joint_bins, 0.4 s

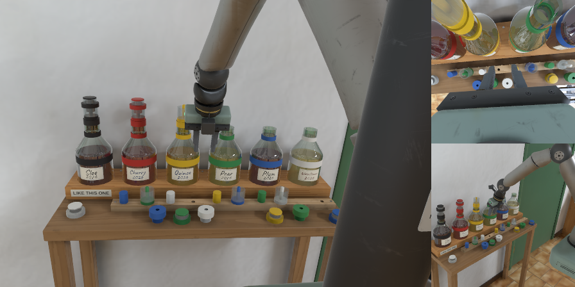R joints -35 30 -18 107 3 26 21, 578 182 920, 34 -1 -94, -3 -100 -1, 34. Torso joints 496. Base. Camera -205 273 1228, 92 -14 -35, -13 -99 6

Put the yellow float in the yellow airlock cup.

147 146 141 151 134 84 116 79 128 128 128 128
